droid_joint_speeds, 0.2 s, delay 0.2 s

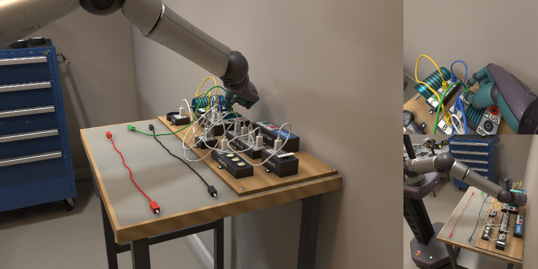R joints 16 73 27 54 41 36 -46, 765 125 888, -10 62 -78, 96 26 8, 0, tips 17 37 124, 23 57 126, 6 45 63, -10 43 56, -22 41 51. Torso joints 693. Base. Camera 265 -842 1190, 36 87 -34, 92 -39 -2

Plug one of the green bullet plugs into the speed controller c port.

[0.00, 0.00, 0.00, 0.00, 0.00, 0.00, 0.00, 1.00, 0.000, 0.000, 0.000, 0.000, 0.000, 0.000, 0.000, 0.000, 0.000, 0.000, 0.000, 0.000, 0.000, 0.000, 0.000, 0.000, 0.000, 0.000, 0.00]
